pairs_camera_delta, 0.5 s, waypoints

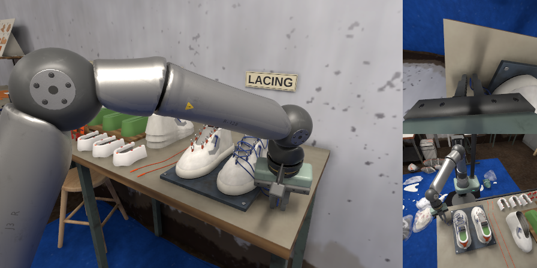R 180 164 568, 10 80 59, -95 -11 31, 13. Base. Camera 374, 0 -93 -36

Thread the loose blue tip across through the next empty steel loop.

position x=+1 y=-16 z=-3 rotation rx=-6.1 ry=-1.4 rz=+2.2 | base forward=+0 left=+0 turn_left=+0.0
